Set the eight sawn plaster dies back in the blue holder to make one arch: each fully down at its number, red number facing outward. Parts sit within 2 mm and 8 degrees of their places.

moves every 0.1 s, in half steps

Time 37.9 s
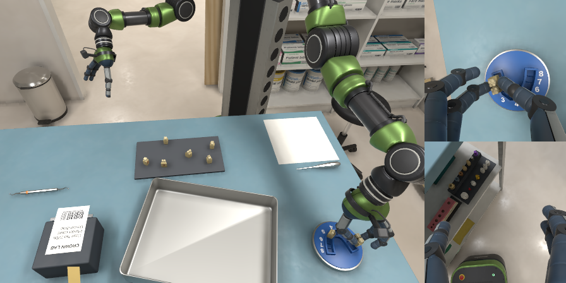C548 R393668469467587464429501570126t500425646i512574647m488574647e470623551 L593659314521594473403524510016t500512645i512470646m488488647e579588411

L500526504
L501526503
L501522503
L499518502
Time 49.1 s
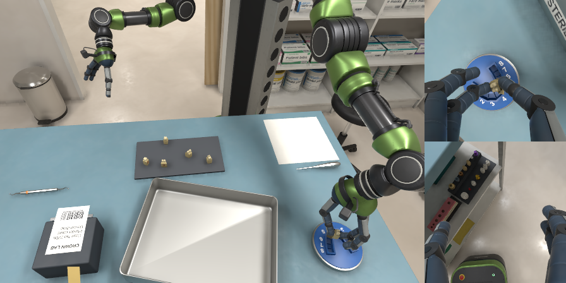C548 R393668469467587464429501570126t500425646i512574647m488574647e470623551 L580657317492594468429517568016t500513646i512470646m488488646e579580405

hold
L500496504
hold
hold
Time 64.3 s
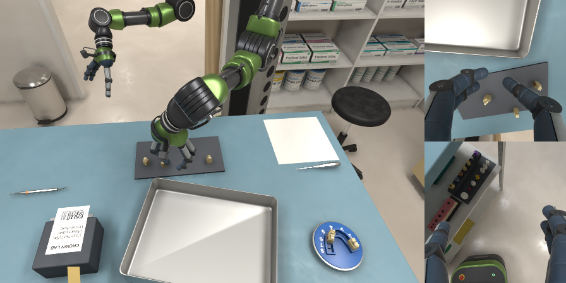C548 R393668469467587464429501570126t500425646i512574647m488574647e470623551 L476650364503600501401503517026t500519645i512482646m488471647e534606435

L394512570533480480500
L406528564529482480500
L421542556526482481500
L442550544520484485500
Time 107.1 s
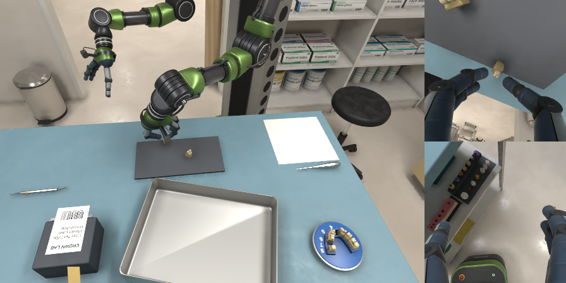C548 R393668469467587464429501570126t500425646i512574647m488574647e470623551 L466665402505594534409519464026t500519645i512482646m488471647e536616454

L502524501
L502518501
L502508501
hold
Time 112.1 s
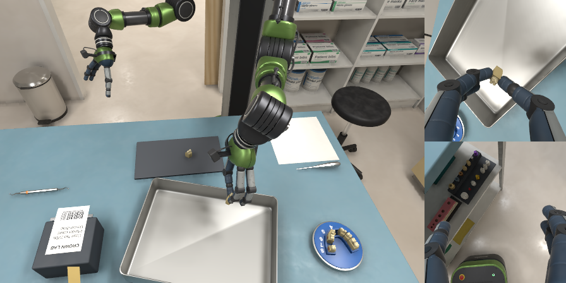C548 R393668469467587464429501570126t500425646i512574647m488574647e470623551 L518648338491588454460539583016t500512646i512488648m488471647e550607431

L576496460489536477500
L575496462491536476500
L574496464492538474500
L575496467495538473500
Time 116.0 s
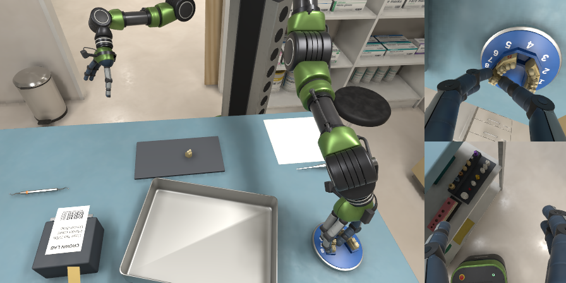C548 R393668469467587464429501570126t500425646i512574647m488574647e470623551 L581664315489594467594521528016t500512646i512488648m488471647e566594414

L500514504
hold
hold
hold
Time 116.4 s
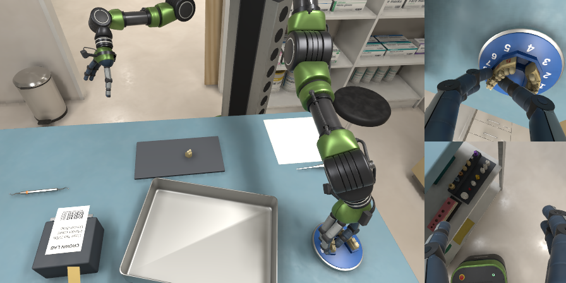C548 R393668469467587464429501570126t500425646i512574647m488574647e470623551 L581666315489594467594521527016t500512646i512488648m488471647e566593414

Lt500510500i500494500
Lt500514499i500489500
Lt500512497i500489499
Lt500506499i500493500
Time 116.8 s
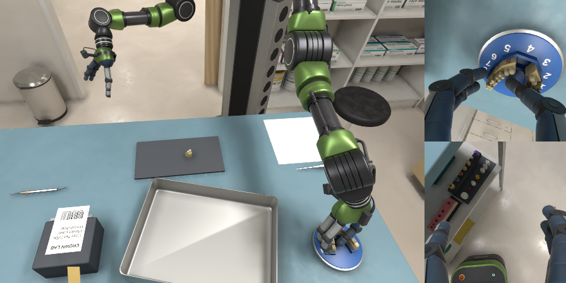C548 R393668469467587464429501570126t500425646i512574647m488574647e470623551 L581666315489594467594521527031t500523644i512479647m488471647e566593414

Lt500499501i500501500
Lt500495503i500504500
hold
Lt500497501
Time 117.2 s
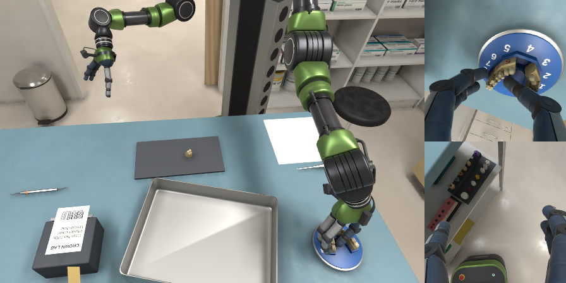C548 R393668469467587464429501570126t500425646i512574647m488574647e470623551 L581666315489594467594521528027t500520647i512481647m488471647e566593414

hold
hold
L498484504
L498468504
L491450505499502497500
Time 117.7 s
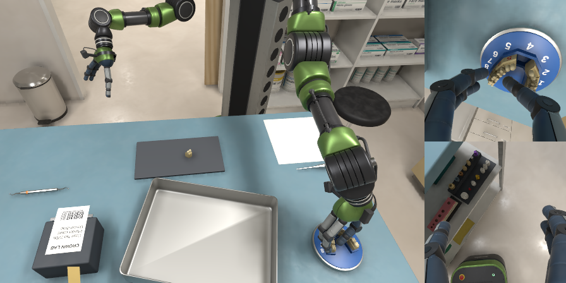C548 R393668469467587464429501570126t500425646i512574647m488574647e470623551 L581664315489594467594521528026t500519647i512482647m488471647e566594414

L480438510501504494500
L448438522501508489500
L418446534500512487500
L394460548497516488500
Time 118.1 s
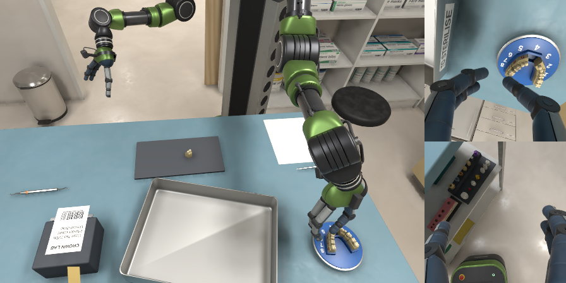C548 R393668469467587464429501570126t500425646i512574647m488574647e470623551 L570652319493594467596515522026t500519647i512482647m488471647e561599419

L384470554496516489500
L383482560495518491500
L384490563494520493500
L387496566496522494500
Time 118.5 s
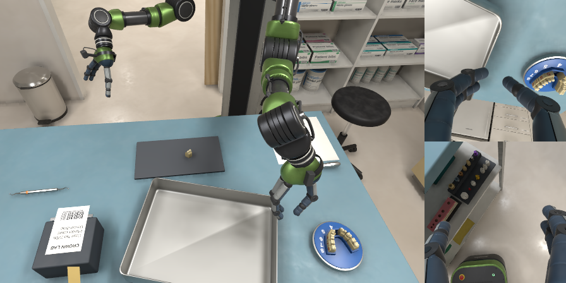C548 R393668469467587464429501570126t500425646i512574647m488574647e470623551 L549649330495593464599510510026t500519647i512482647m488471647e552607430

L388496569498524495500
L391498573499524497500
L392498575499526497500
L396498577504526497500
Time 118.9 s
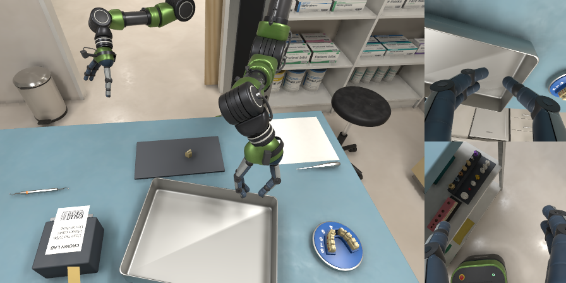C548 R393668469467587464429501570126t500425646i512574647m488574647e470623551 L529649343492593465600507495026t500519647i512482647m488471647e547613441

L398498581506526496500
L402500582510526498500
L405502586512526497500
L407506587517526497500
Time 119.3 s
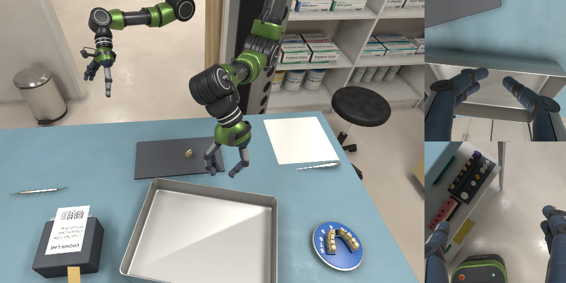C548 R393668469467587464429501570126t500425646i512574647m488574647e470623551 L511649358489595472598505479026t500519647i512482647m488471647e543616449

L408512589520526496500
L411516591523524493500
L415522593526522492500
L424530588528518491500
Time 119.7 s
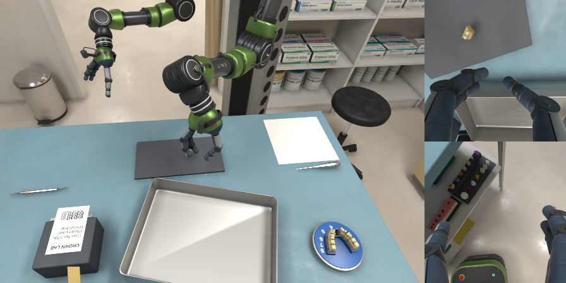C548 R393668469467587464429501570126t500425646i512574647m488574647e470623551 L497652373490598485594504467026t500519647i512482647m488471647e538616453

L434536580528512491500
L451540563524508491500
L465540546519506491500
L482526525513502495500
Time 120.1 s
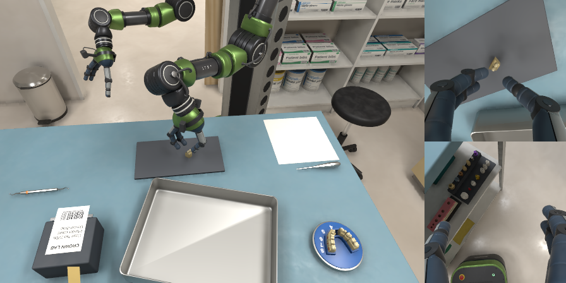C548 R393668469467587464429501570126t500425646i512574647m488574647e470623551 L486661386497600502592504461026t500519647i512482647m488471647e533614453

L495512511
L501502503502500501500
hold
hold
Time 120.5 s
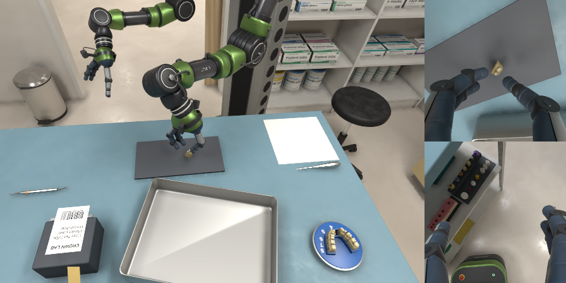C548 R393668469467587464429501570126t500425646i512574647m488574647e470623551 L486661387497600504592504461026t500519647i512482647m488471647e532614453

hold
hold
L502500501
L503500499
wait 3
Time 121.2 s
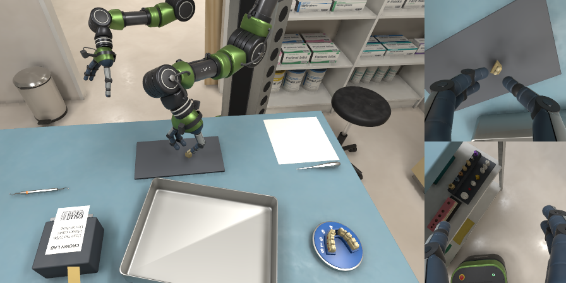C548 R393668469467587464429501570126t500425646i512574647m488574647e470623551 L486662387497600504592504461026t500519647i512482647m488471647e532614453

L504510502
L504524502
L505532504
L503532504
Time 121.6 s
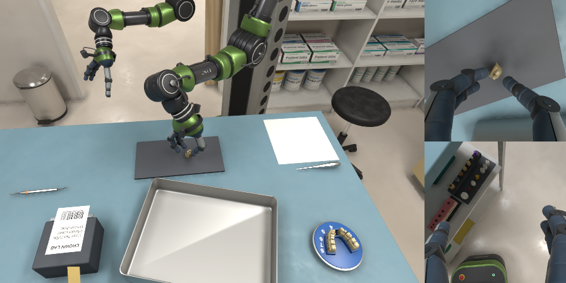C548 R393668469467587464429501570126t500425646i512574647m488574647e470623551 L487666387497600504592504461026t500519647i512482647m488471647e533614453

L503524504
L502516501
L502508501
hold
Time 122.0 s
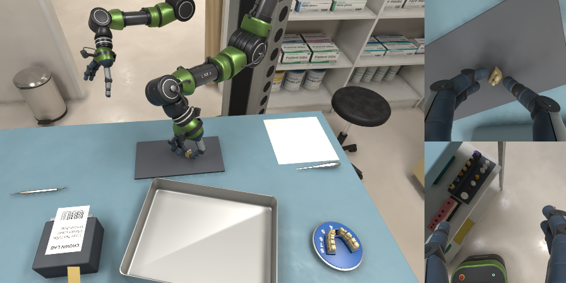C548 R393668469467587464429501570126t500425646i512574647m488574647e470623551 L487669387497600504592504461026t500519647i512482647m488471647e533614453

hold
hold
Lt500493499i500507500
hold
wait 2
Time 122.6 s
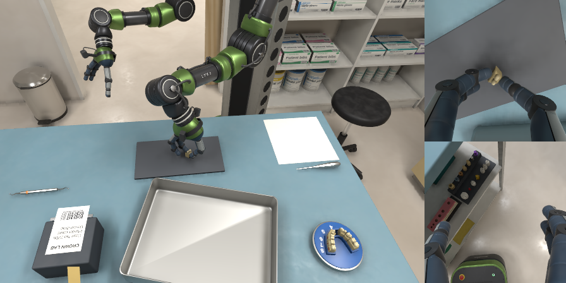C548 R393668469467587464429501570126t500425646i512574647m488574647e470623551 L487669387497600504592504461018t500514646i512487647m488471647e533614453

Lt500497499i500503499
Lt500496498i500505498
Li500506497
Lt500496497i500507496
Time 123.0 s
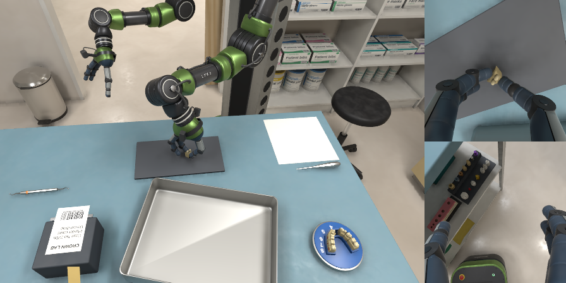C548 R393668469467587464429501570126t500425646i512574647m488574647e470623551 L487669387497600504592504461016t500513645i512488647m488471647e533614453

Lt500496498i500508496
Li500508496
hold
hold
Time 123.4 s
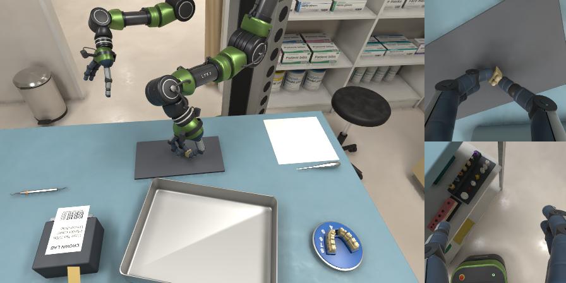C548 R393668469467587464429501570126t500425646i512574647m488574647e470623551 L487669387497600504592504461016t500513645i512488646m488471647e533614453

L502486501
L502472501
L503452499496502503500
L509440495494504504500
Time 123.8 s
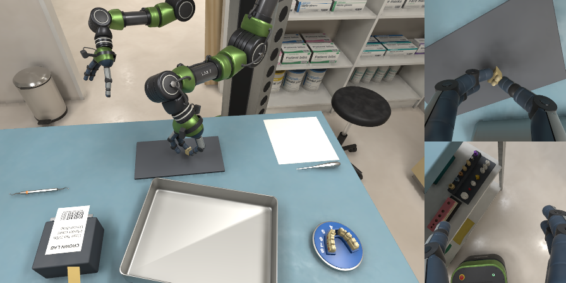C548 R393668469467587464429501570126t500425646i512574647m488574647e470623551 L487665387496600503592505461016t500513645i512488646m488471647e533614453

L526432477484506506500
L548434454476510509500
L570444431472512509500
L582456419470514508500
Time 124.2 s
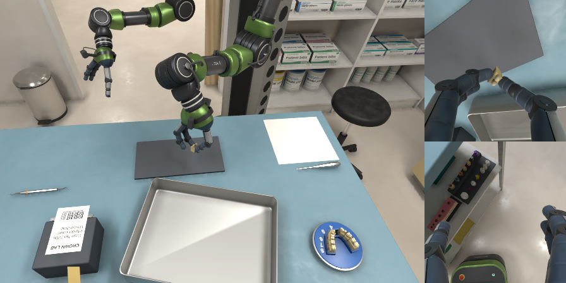C548 R393668469467587464429502570126t500425646i512574647m488574647e470623551 L493653379491599491589504455016t500513645i512488646m488471647e538617456

L592466413471514504500
L595474414473514501500
L599480416476514495500
L602484419479516492500
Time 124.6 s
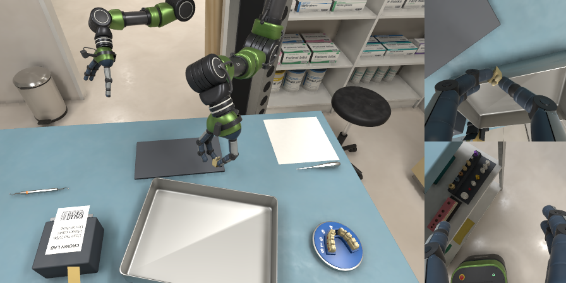C548 R393668469467587464429501570126t500425646i512574647m488574647e470623551 L510648362488596476585497447016t500513645i512489646m488471647e545618456

L604490423483516490500
L607494426485516489500
L611498428493514488500
L612500431498514486500
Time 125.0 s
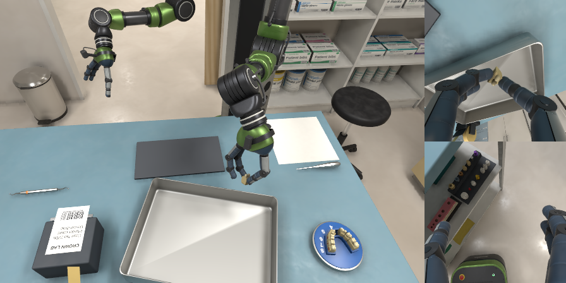C548 R393668469467587464429501570126t500425646i512574647m488574647e470623551 L529647348491595469579488440016t500513645i512489646m488471647e550618454

L615502434505514485500
L616504437510516487500
L618506441517516488500
L619508443520516490500
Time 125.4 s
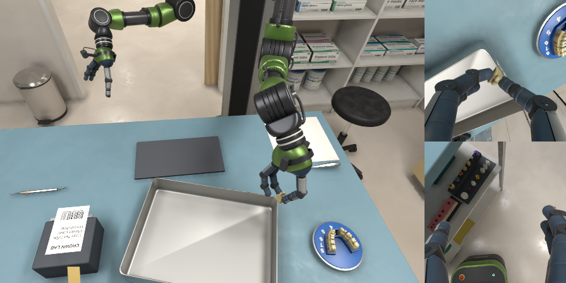C548 R393668469467587464429501570126t500425646i512574647m488574647e470623551 L550648336497597476571485431016t500513645i512489646m488471647e555615444

L621514448524516491500
L620518452527516495500
L613524460528514497500
L604528467527514499500
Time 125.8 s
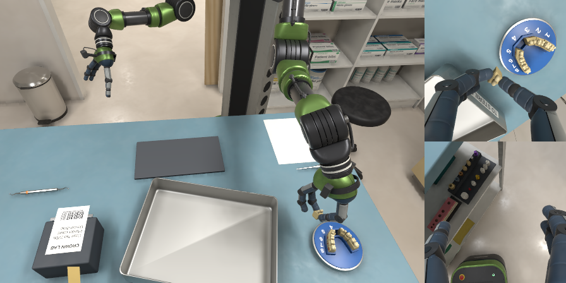C548 R393668469467587464429501570126t500425646i512574647m488574647e470623551 L572652326499600493563495423016t500513645i512489646m488471647e561607430

L584532475522512501500
L563530483516510503500
L536518493510506502500
hold
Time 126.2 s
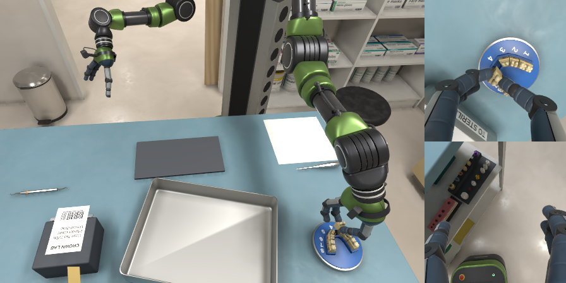C548 R393668469467587464429501570126t500425646i512574647m488574647e470623551 L584658322497600506558506419016t500513645i512489646m488471647e568599420

hold
L498498504
hold
hold
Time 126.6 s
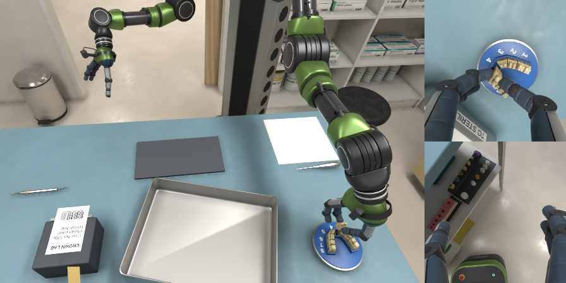C548 R393668469467587464429501570126t500425646i512574647m488574647e470623551 L585658322497600506558506419016t500513645i512489646m488471647e568599420

L498506504496500500500
L497516505492500498500
L497524505
L498528504496500500500
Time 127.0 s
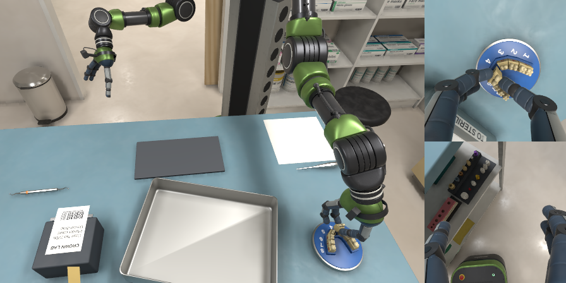C548 R393668469467587464429501570126t500425646i512574647m488574647e470623551 L584661323498600503558503419016t500513645i512489646m488471647e567601422

L501526503
L501524503
L501518503
L500514504
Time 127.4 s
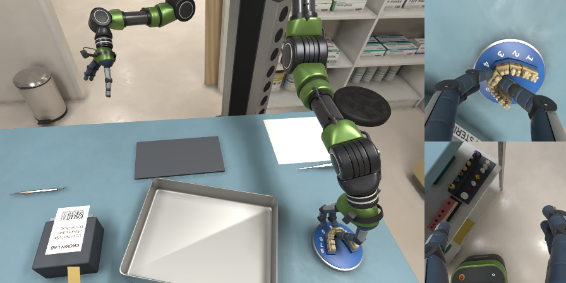C548 R393668469467587464429501570126t500425646i512574647m488574647e470623551 L584665322498600502558503418016t500513645i512489646m488471647e567601422

hold
hold
hold
hold
hold
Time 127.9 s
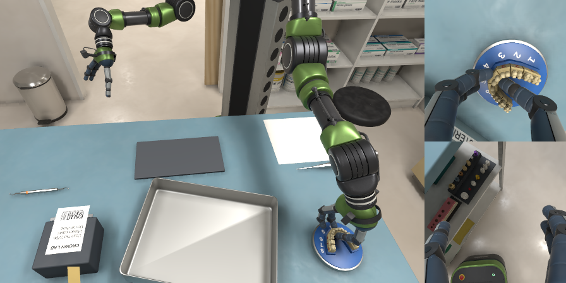C548 R393668469467587464429501570126t500425646i512574647m488574647e470623551 L584666323498600502558503419016t500513645i512489645m488471647e567601422

L498498504
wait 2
Lt500508500i500489500
Lt500513499i500491498
Lt500515499i500491498
Lt500505500i500496500
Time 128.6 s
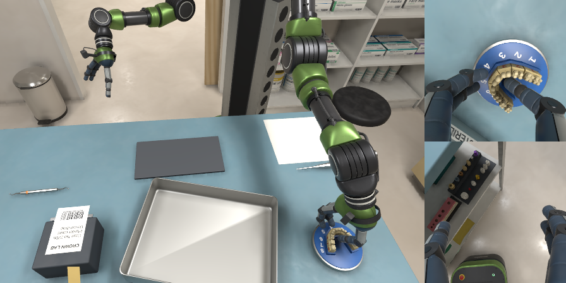C548 R393668469467587464429501570126t500425646i512574647m488574647e470623551 L584667323498600502558503419031t500524644i512481644m488471647e567601422

Lt500497501i500500502
Lt500493501i500502503
hold
hold
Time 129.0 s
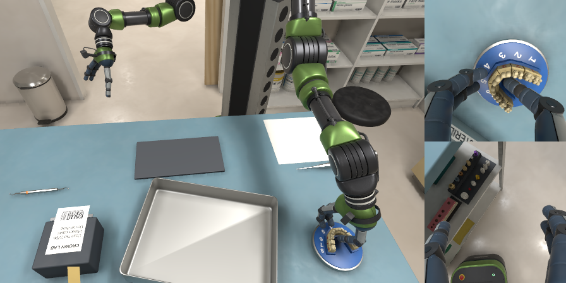C548 R393668469467587464429501570126t500425646i512574647m488574647e470623551 L584667323498600502558503419027t500520645i512481646m488471647e567601422

hold
hold
L501484503t500508500i500493500m500504500
L501470503t500516500i500484500m500495500
L500450504496500498500t500519500i500481500m500491500
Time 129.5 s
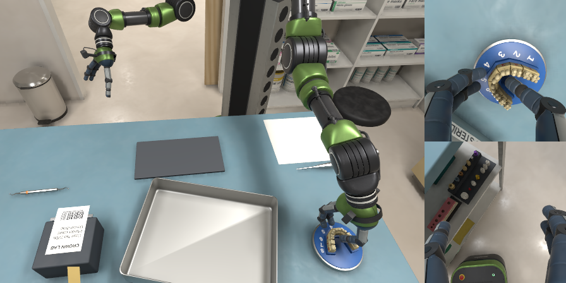C548 R393668469467587464429501570126t500425646i512574647m488574647e470623551 L584664323498600502558503418035t500526645i512476647m488472647e567601422

L499434506492500498500t500513500
L498414508486500498500
L498398508478500496500
L498388514471500495500
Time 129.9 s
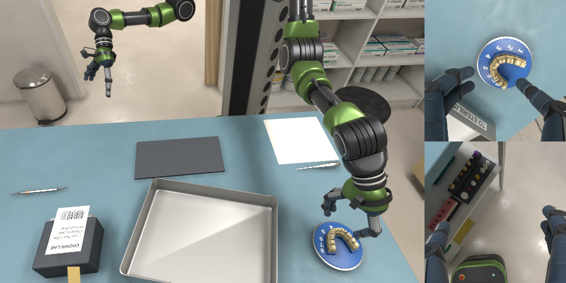C548 R393668469467587464429501570126t500425646i512574647m488574647e470623551 L584650323499600493558495419059t500539645i512462647m488463647e567605427

L497386525466500493500
L492404549468498492500
L489428575473498492500
L486460591478500494500
